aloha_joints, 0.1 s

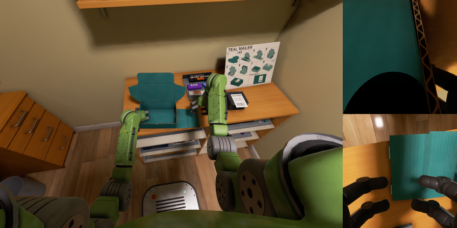R joints 12 5 46 61 130 148 29, 538 -253 820, 2 17 -99, 13 98 17, 39, tips 18 -23 131, 18 33 133, -18 23 131, -18 -23 131. L joints -10 -13 37 80 19 -77 -65, 602 117 780, 63 -7 -77, 12 99 1, 5, tips 19 12 128, 18 -10 126, -18 -10 128, -18 12 128. Torso joints 644. Base. Camera 99 -12 1480, 56 -8 -82, -15 -99 0
[-0.170, -0.222, 0.652, 1.403, 0.338, -1.352, -1.138, 0.04, 0.019, 0.012, 0.128, 0.018, -0.010, 0.126, -0.018, -0.010, 0.128, -0.018, 0.012, 0.128, 0.210, 0.083, 0.808, 1.069, 2.276, 2.582, 0.510, 0.31, 0.018, -0.023, 0.131, 0.018, 0.033, 0.133, -0.018, 0.023, 0.131, -0.018, -0.023, 0.131, 0.644, 0.000, 0.000, 0.000]

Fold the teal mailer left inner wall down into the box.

[-0.164, -0.237, 0.600, 1.408, 0.305, -1.211, -1.193, 0.00, 0.019, 0.008, 0.126, 0.018, -0.006, 0.125, -0.018, 0.000, 0.124, -0.018, 0.001, 0.123, 0.209, 0.091, 0.799, 1.065, 2.279, 2.576, 0.516, 0.28, 0.018, -0.023, 0.131, 0.018, 0.029, 0.131, -0.018, 0.024, 0.131, -0.018, -0.024, 0.131, 0.643, 0.000, 0.000, 0.000]
